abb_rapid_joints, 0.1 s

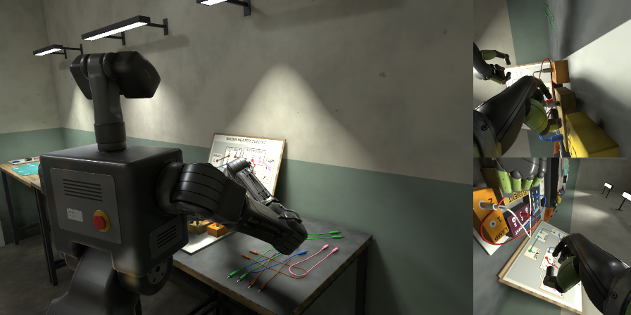R joints 51 21 -48 102 29 -57 -39, 602 -17 189, 81 -10 -57, 16 98 6, 12, tips 17 28 107, 17 66 107, 7 43 74, -10 41 67, -21 39 60. L joints 14 28 -43 122 -15 -60 -13, 492 121 61, 71 40 -58, -56 82 -13, 13, tips 18 -27 107, 17 -67 108, 6 -43 72, -10 -40 66, -21 -40 59. Torso joints 405. Base. Camera -472 -578 564, 86 46 -21, 46 -89 -4
T_ROB_R: MoveAbsJ [50.6,21.5,-48.3,102.5,29.4,-57.1,-38.8], vmax, fine, tool0;
T_ROB_R: g_MoveTo 11.8;
T_ROB_R: Set_thumb [17.2,27.9,106.8];
T_ROB_R: Set_index [17.4,66.1,107.4];
T_ROB_R: Set_middle [6.6,43.3,74.0];
T_ROB_R: Set_ring [-9.7,40.5,66.5];
T_ROB_R: Set_little [-20.9,38.7,59.8];
T_ROB_L: MoveAbsJ [14.4,27.9,-43.2,121.6,-14.8,-59.7,-12.8], vmax, fine, tool0;
T_ROB_L: g_MoveTo 13.3;
T_ROB_L: Set_thumb [18.0,-27.0,106.7];
T_ROB_L: Set_index [17.2,-67.2,107.5];
T_ROB_L: Set_middle [6.2,-43.4,71.9];
T_ROB_L: Set_ring [-10.1,-40.0,65.8];
T_ROB_L: Set_little [-21.5,-39.7,59.0];
Set_torso [405.3];
Set_base [0.0,0.0,0.0];

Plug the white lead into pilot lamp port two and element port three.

T_ROB_R: MoveAbsJ [49.9,20.8,-46.4,104.8,22.9,-65.3,-31.1], vmax, fine, tool0;
T_ROB_R: g_MoveTo 12.3;
T_ROB_R: Set_thumb [17.2,27.3,107.1];
T_ROB_R: Set_index [17.2,65.8,107.3];
T_ROB_R: Set_middle [6.6,43.7,73.5];
T_ROB_R: Set_ring [-9.7,40.6,65.9];
T_ROB_R: Set_little [-20.7,38.6,59.8];
T_ROB_L: MoveAbsJ [16.9,27.4,-43.3,126.0,-10.7,-65.7,-15.5], vmax, fine, tool0;
T_ROB_L: g_MoveTo 12.2;
T_ROB_L: Set_thumb [17.9,-27.2,106.5];
T_ROB_L: Set_index [17.6,-66.6,107.8];
T_ROB_L: Set_middle [6.0,-43.6,74.1];
T_ROB_L: Set_ring [-10.0,-40.0,67.5];
T_ROB_L: Set_little [-21.3,-38.7,59.5];
